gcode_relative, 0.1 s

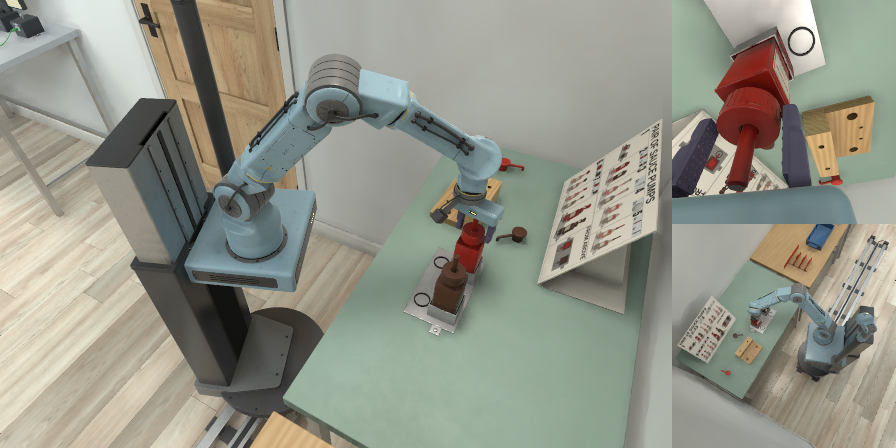R 581 -14 158, 0 0 -100, -85 53 0, 60. Base. Camera 434 -776 925, -14 68 -72, 99 15 -4

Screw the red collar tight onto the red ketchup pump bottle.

G91 G1 X-0.5 Y-5.1 Z0.0 A0.0 B0.0 C11.0 S60.2
